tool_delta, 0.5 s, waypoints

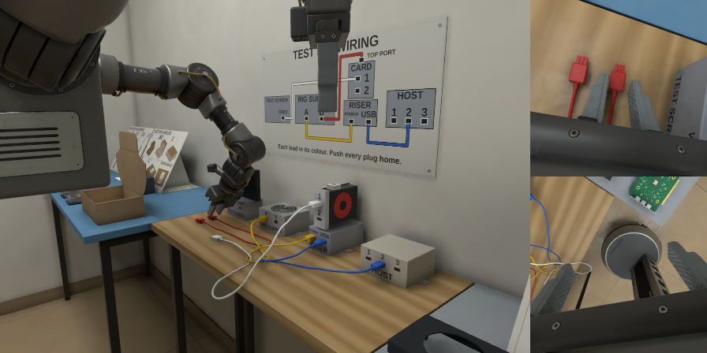R 79 -4 470, 0 100 0, -16 0 -99, 110. L -174 344 1157, -44 76 48, 74 0 67, 25. Camera 375, 0 19 98, 100 2 0

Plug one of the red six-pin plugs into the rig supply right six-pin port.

R500501500 L495505516500500500500
